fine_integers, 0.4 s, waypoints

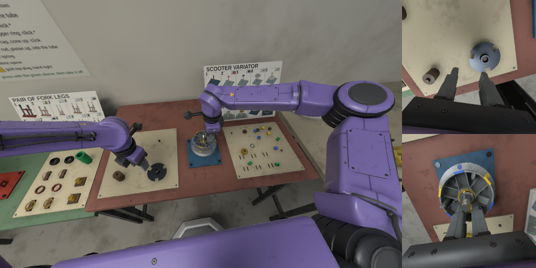R 470 -102 114, 0 0 -100, 100 -1 0, 16. L 390 190 101, 2 -1 -100, -51 -86 0, 42. Base. Head -9 53. Camera 124 -11 605, 60 -9 -79, -15 -99 0
46967,-10208,11412,-22259,-22122,37,1591,39010,19001,10108,30300,-8239,252,4183,0,0,0,-1498,9189

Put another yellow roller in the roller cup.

46981,-10220,13711,-22262,-22205,40,1590,39026,18988,10103,30330,-8209,234,4183,-65,1,9,-1495,9188
